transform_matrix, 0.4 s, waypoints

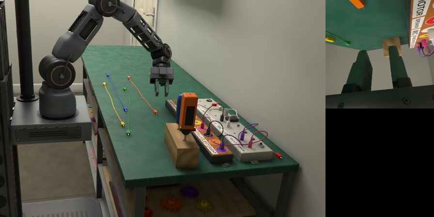R 474 -17 99, -13 -70 -70, 98 -18 -1, 28. Base. Camera 41 -1372 576, 29 89 -36, 96 -28 8
matrix: 0.120 0.984 -0.130 0.474 0.694 -0.176 -0.698 -0.017 -0.710 -0.007 -0.705 0.099; gripper: 0.028
base: 0.000 0.000 0.000

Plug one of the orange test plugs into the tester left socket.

matrix: -0.027 0.999 0.026 0.456 0.502 0.036 -0.864 0.035 -0.865 -0.010 -0.502 0.068
